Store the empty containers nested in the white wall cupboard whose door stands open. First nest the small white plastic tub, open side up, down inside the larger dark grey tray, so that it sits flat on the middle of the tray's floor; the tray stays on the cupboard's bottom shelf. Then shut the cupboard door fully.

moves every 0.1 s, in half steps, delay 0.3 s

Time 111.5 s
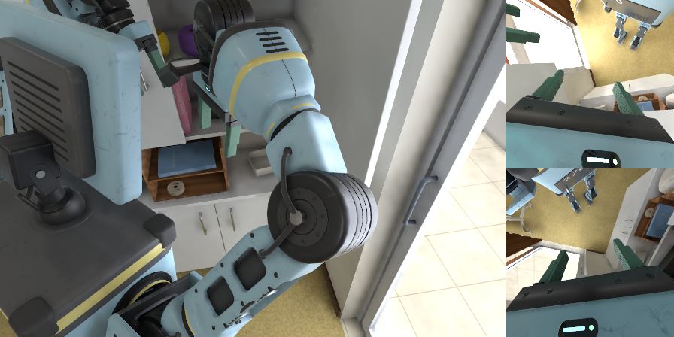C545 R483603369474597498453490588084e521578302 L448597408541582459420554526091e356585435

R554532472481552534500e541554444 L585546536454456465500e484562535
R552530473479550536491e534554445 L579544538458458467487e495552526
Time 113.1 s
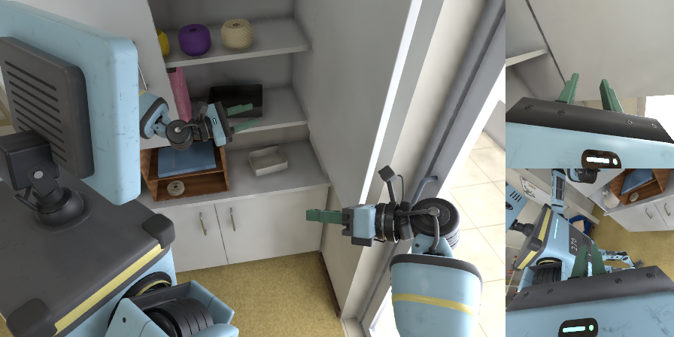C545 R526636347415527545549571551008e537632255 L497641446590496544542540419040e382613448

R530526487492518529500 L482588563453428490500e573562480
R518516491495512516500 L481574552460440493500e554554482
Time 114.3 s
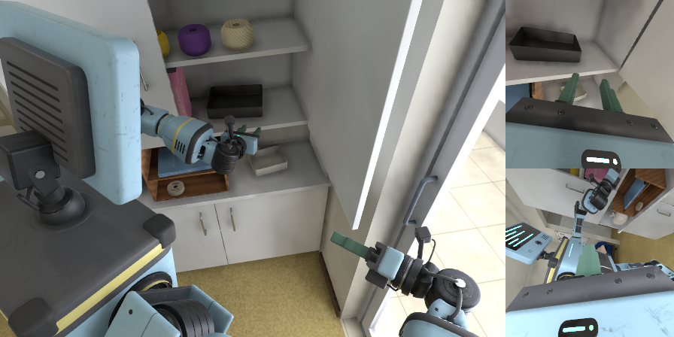C545 R535645342421505561532588535000e532641247 L492669467532526591594500467040e405634443

R502532503e502528503 L498536501498500501500e502550523
R501532502500500500500e501536502 L500534500e504554525
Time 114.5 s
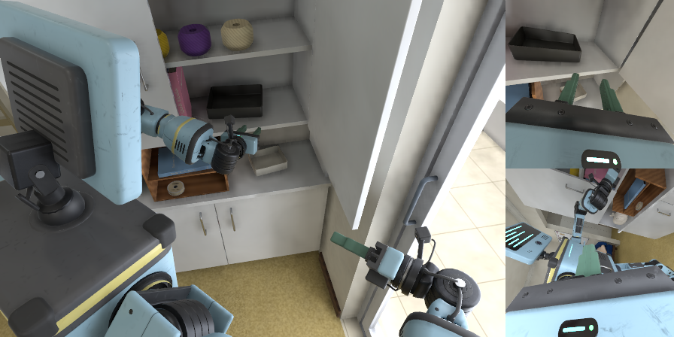C545 R535646342421505561532588534000e532641247 L492670467532526591594500467040e405636444

R499540498e500542500 L500540500500500500500e506562525
R499542498500500500500e500544500 L500542500e505566524
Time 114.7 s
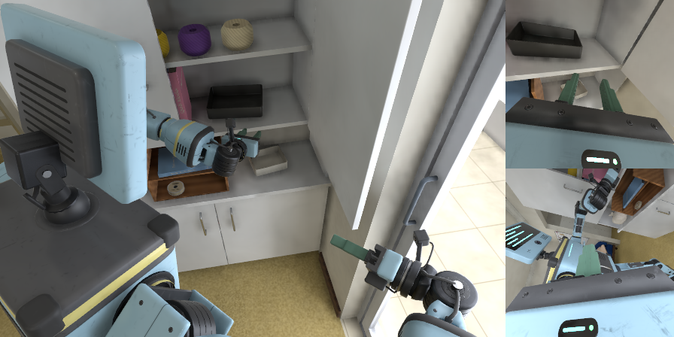C545 R536650343421505561531589533000e533644248 L492675468532528591594500467040e405641446

R500550500e501542502 L500548500e506570521
R500548500e500540500 L500546500e506568518
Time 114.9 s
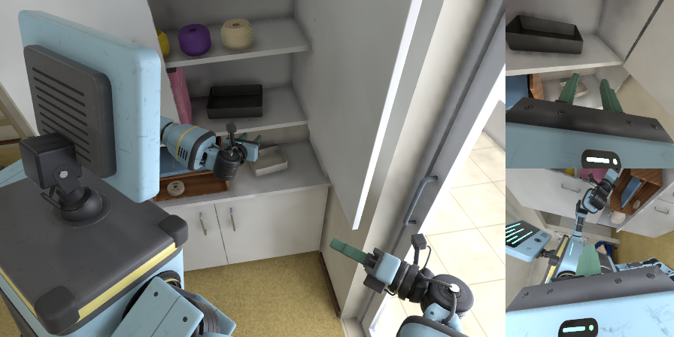C545 R536655343421505561531589533000e533648248 L492680467532528590594500466040e406648449

R499542498e500540500 L500540500e505560516
R499540498e500540500 L500536500e504556515
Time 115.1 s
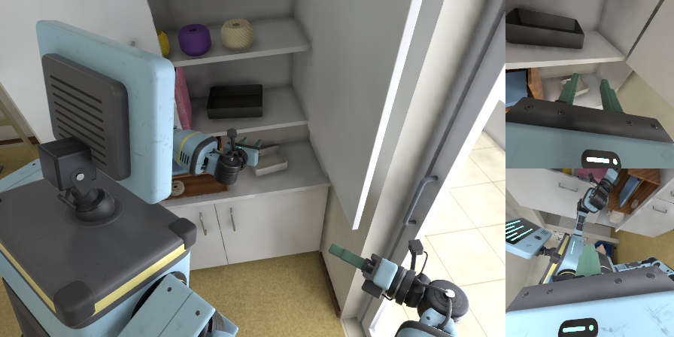C545 R536660343421505561531589533000e533653248 L492685467532528591594501466040e407656451

R499540498e500540500 L500540500e504558512
R500538500e500538500 L500538500e503554510
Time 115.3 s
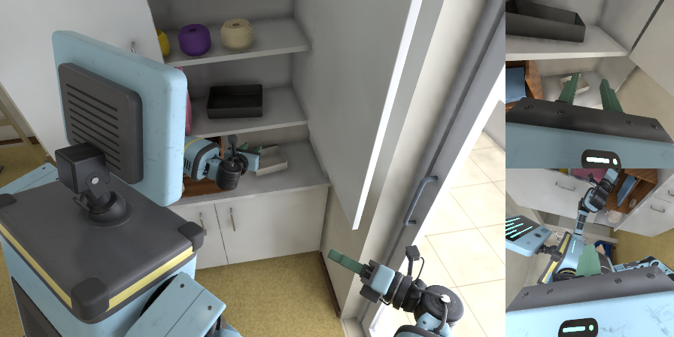C545 R536665343421505561531589533000e533657248 L492690467532528591594501466040e407663453

R500532500e500534500 L501530502e502548509
R499534498e500532500 L500532500e503546508
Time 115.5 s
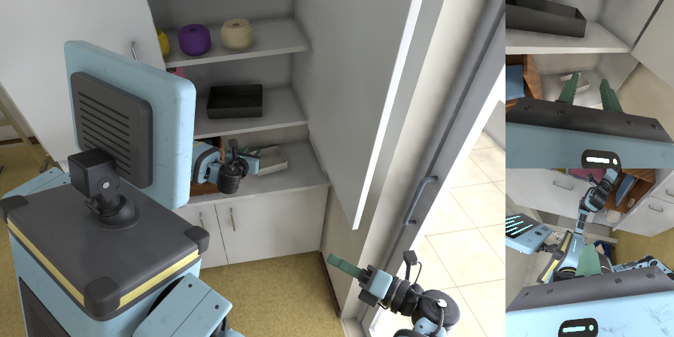C545 R536670343421505561531589533000e533662248 L492695467532528591594501466040e408669454

R499540498e500532500 L500538500e503550508
R500540500e501532502 L500538500e503550508
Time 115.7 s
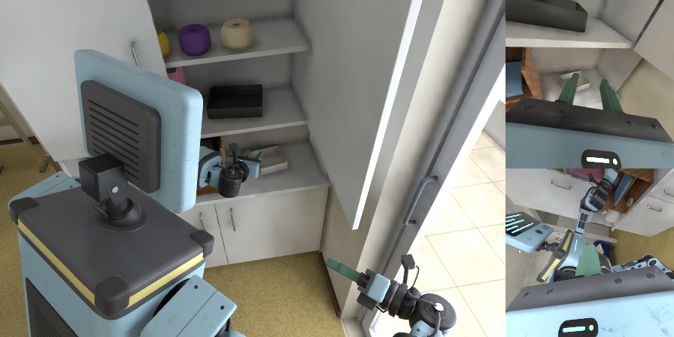C545 R536673343421505561531589533000e533665248 L492698467532528591594501466040e408675455

R500540500e501534502 L500540500502500499500e502552506
R500538500502500499500e500532500 L500538500e502550506
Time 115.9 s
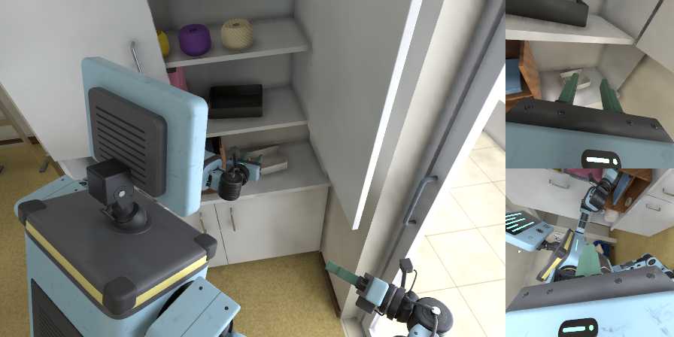C545 R535678343421505561531589533000e532669248 L492702467532528591594501466040e408680456

R500538500e498532501 L500538500e502548506
R500542500e500534503 L500540500e502550506
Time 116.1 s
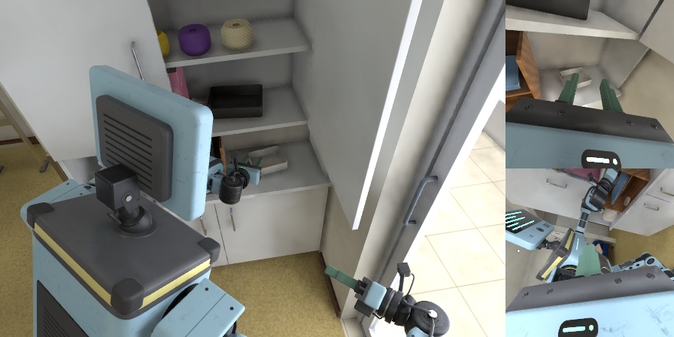C545 R536682343421505561531589533000e532672248 L492706467532527591594500466040e408685456

R500544500e500536503 L500542500e501554504
R500540500e500532503 L500540500e501550504
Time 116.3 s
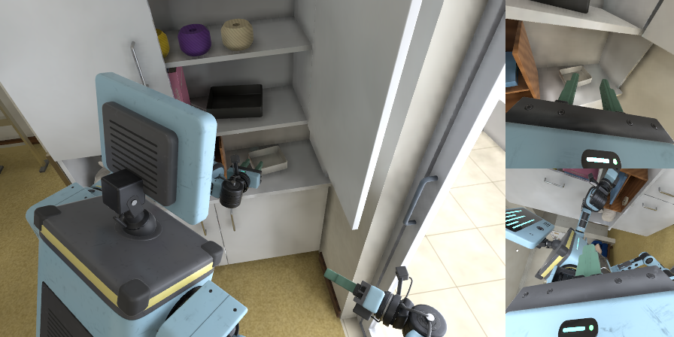C545 R536686343421505561532589533000e532676248 L492711467532527591594500466040e409691457

R500542500e500530503 L500540500e502550503
R499544498e500530503 L500544500e502550503
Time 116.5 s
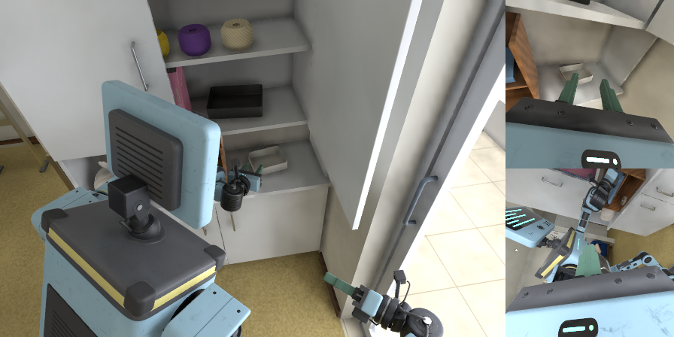C545 R536691343421505561532589533000e532680248 L492715467532527591594500466040e409697458

R500540500e500528503 L500542500e502548503
R500538500e500528503 L500536500e502546503
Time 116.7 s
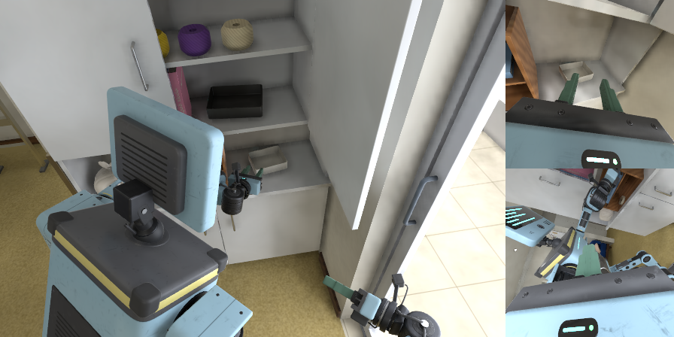C545 R536695343421505561532589533000e532683249 L492719467532527591594500466040e409702458

R500538500e501528504 L500538500e502546503
R500538500e501526504 L500538500e504546505
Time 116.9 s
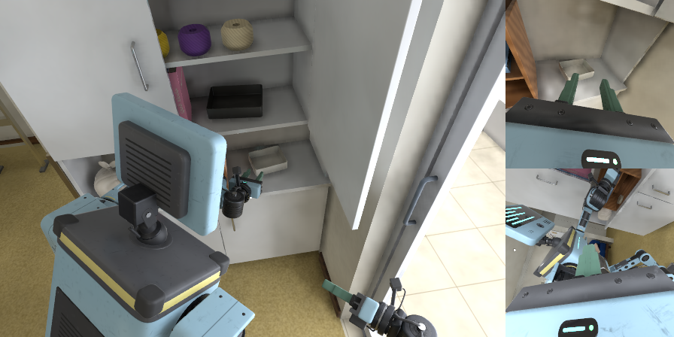C545 R535700342421505561532589533000e532686249 L492724467532527591594500466040e409707458

R500542500e501528504 L500542500e504550505
R500544500e501530504 L500542500e504552505
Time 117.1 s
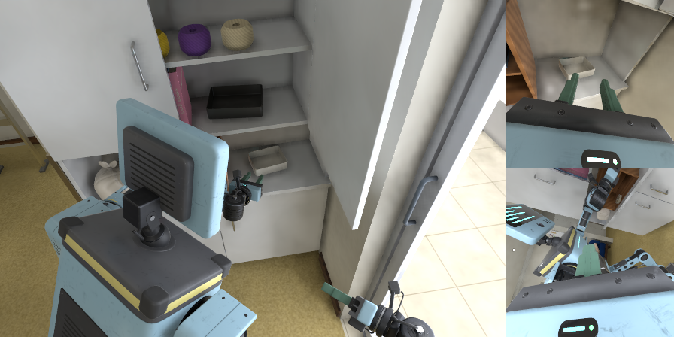C545 R535704343421505561532589533000e532689249 L492728467532527591594500466040e410712459

R500542500e501530504 L500542500e504552505
R500540500e501528504 L500540500e504550505
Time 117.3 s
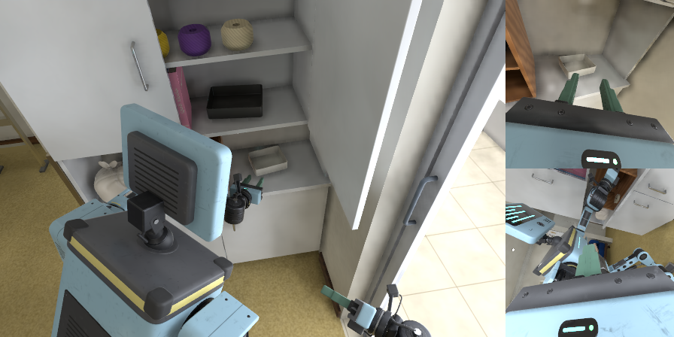C545 R536708343421505561532589533000e532692249 L492732467532527591594500466040e410717459

R500538500e501526504 L501538502e504550505
R500538500e499524506 L500538500e505550506
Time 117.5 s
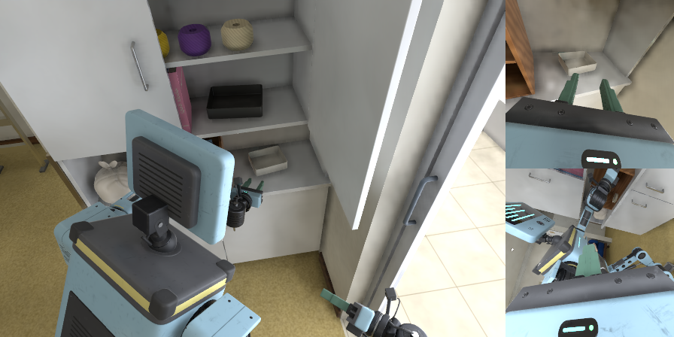C545 R536713343421505561532589533000e532695250 L492737467532527591594500466040e410723460

R500538500e499526506 L500538500e505552506
R500534500e498524504 L500532500502500499500e505550506
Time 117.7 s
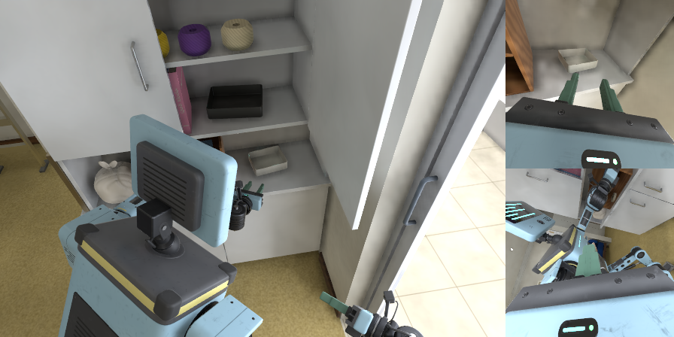C545 R535717343421505561532589533000e532698250 L492741467532527591594500466040e411728460

R499528498e496522505 L500526500e506546508
R499520498502500499500e496514505 L500518500e505538506
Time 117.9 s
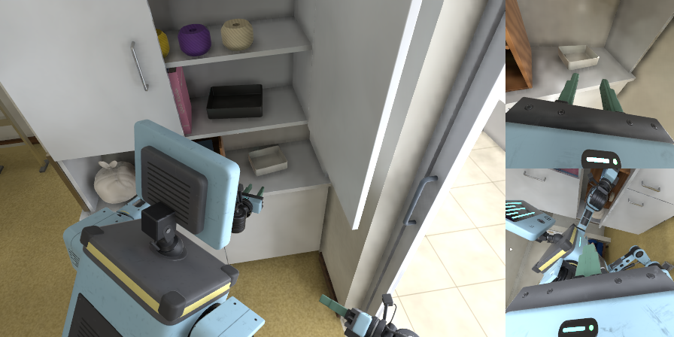C545 R536720343421505561532589533000e532699250 L492744467532527591594500466040e411731461

R500512500e498504504 L500510500e503526500
Re500494503
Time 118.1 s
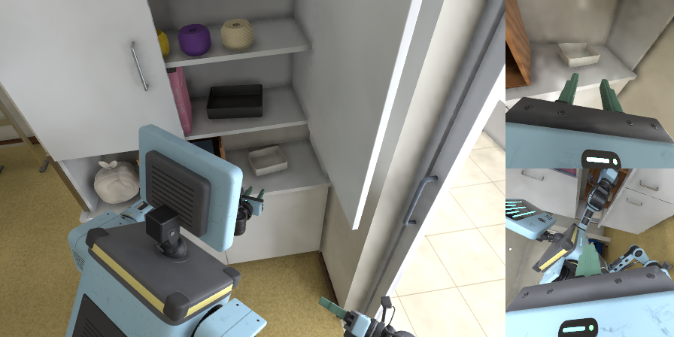C545 R535724342421505561532589533000e531703251 L492748467532526591594500466040e412739462

R499502498 L499502498
hold
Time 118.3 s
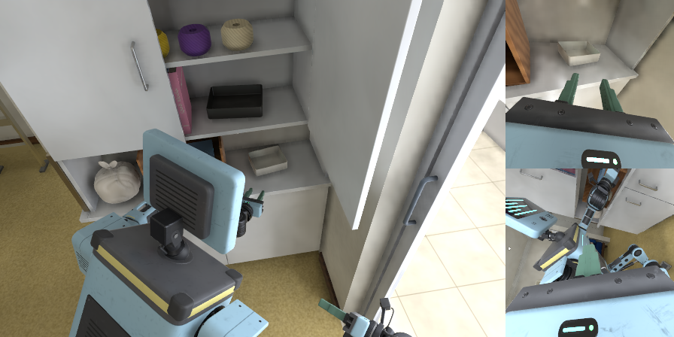C545 R535725342421505561532588534000e531703251 L492749467532526591594500466040e412742462

hold
L500502503
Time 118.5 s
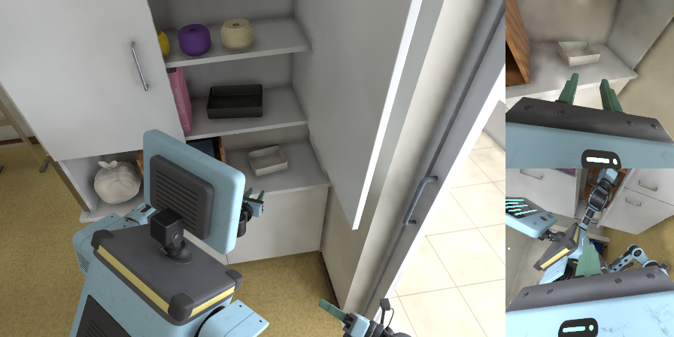C545 R535726342421505561532588534000e531703251 L492749467533526591594500466040e412742462

L502504513500496500500
L505506526497490500500
L510508547494482502500
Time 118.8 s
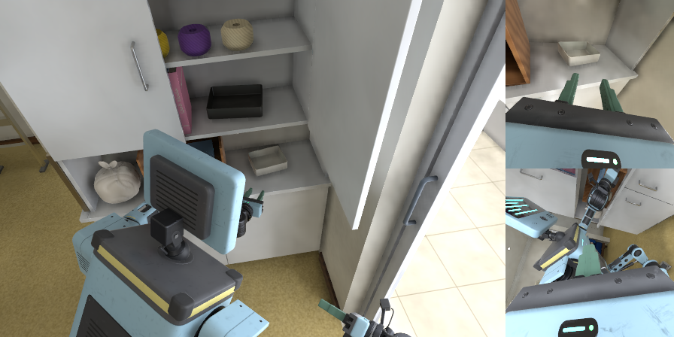C545 R535725342421505561532588534000e531703251 L492749467533526591594500466040e412742462

L514508569491476502500
L518510587490468503500
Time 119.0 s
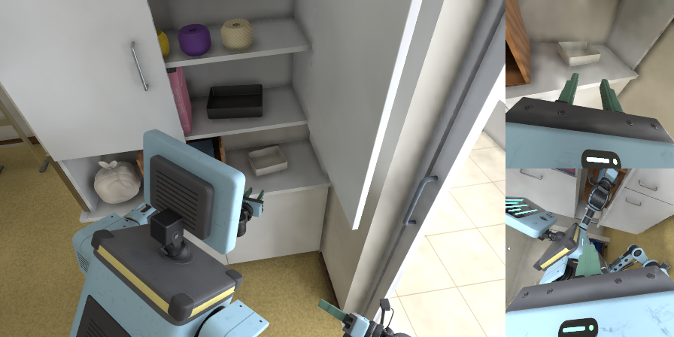C545 R535726342421505561532588534000e531703251 L492749469531526592595500468040e413742462

L516512598487464502500
L506514601486460501500
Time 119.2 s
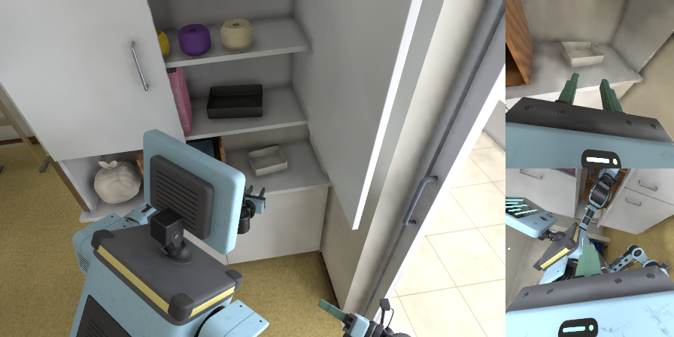C545 R535726342421505561532588534000e531703251 L493750475523529593597500476040e415742461

L495514596484458499500
L486514585486460498500
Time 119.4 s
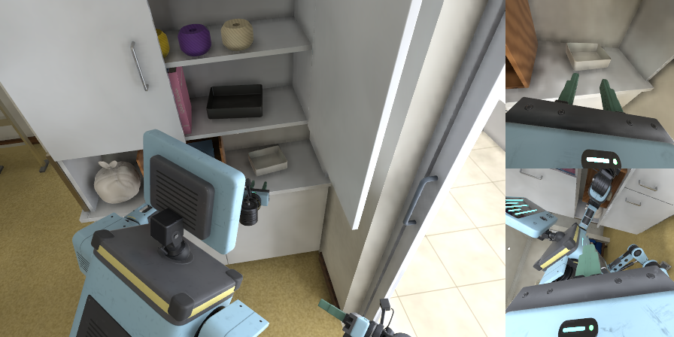C545 R535726342421505561532588534000e531703251 L495751485511533594599500489040e419741459

L482514569488466497500
L483510550490474497500
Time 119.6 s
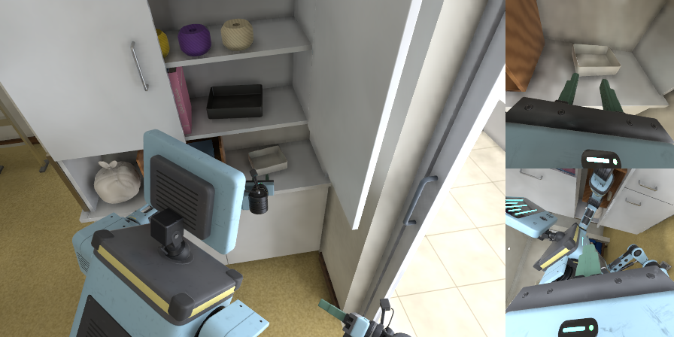C545 R535726342421505561532588534000e531703251 L495753496496538592600500504040e423740457

L490506530494484499500
L497504512497492500500
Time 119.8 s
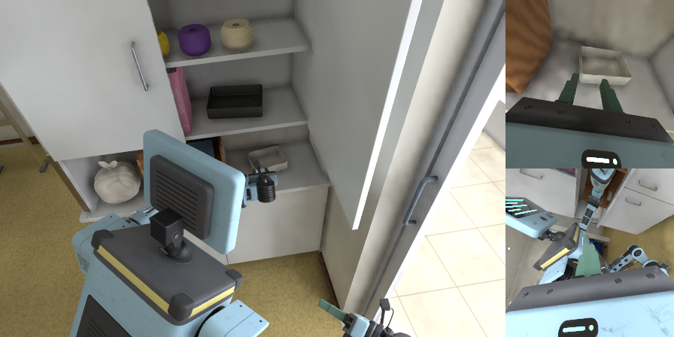C545 R535726342421505561532588534000e531703251 L494754505484543589598500518040e427738454

L498502504
hold
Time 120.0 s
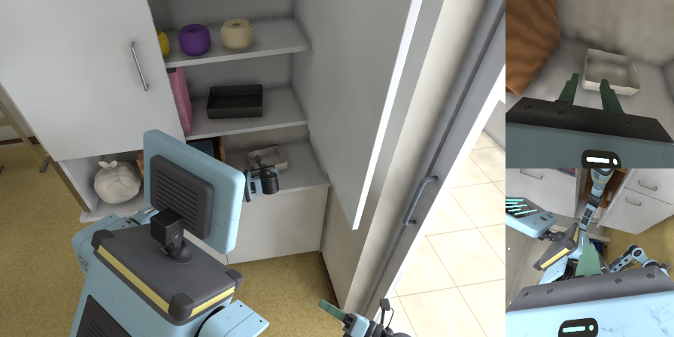C545 R535726342421505561532588534000e531703251 L492755509476546585596500527040e430737453

hold
hold
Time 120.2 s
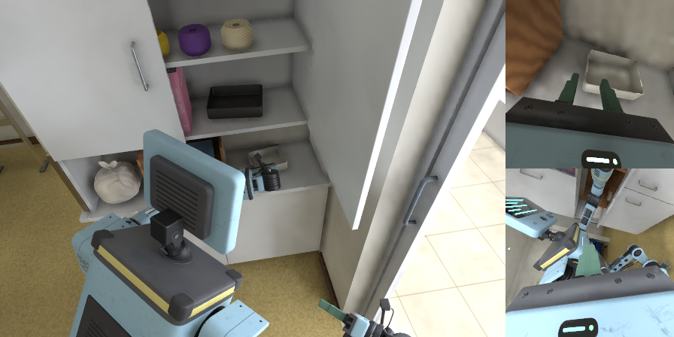C545 R535726342421505561532588534000e531703251 L492755510474547584596500529040e430736452

Le502516493
L500500500e505530486
Le507534482
